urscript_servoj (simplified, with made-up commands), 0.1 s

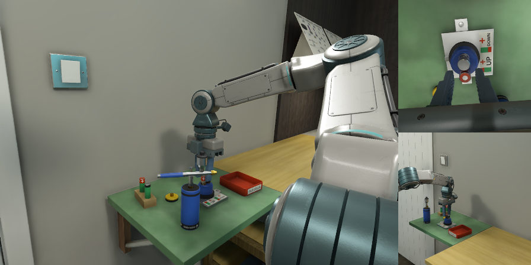R joints -111 -58 -102 108 -61 71 -72, 517 -150 898, -1 1 -100, -98 -21 0, 31. Torso joints 473. Base. Camera -28 217 1174, 83 -52 -21, -53 -85 3
servoj([-1.9316, -1.0146, -1.7729, 1.8777, -1.0622, 1.2443, -1.2598])
rq_move(183)
set_torso([0.473])
set_base([0.000, 0.000, 0.0000])

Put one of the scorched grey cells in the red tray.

servoj([-1.9396, -1.0259, -1.7917, 1.8881, -1.0815, 1.2265, -1.2461])
set_base([0.000, 0.000, 0.0005])
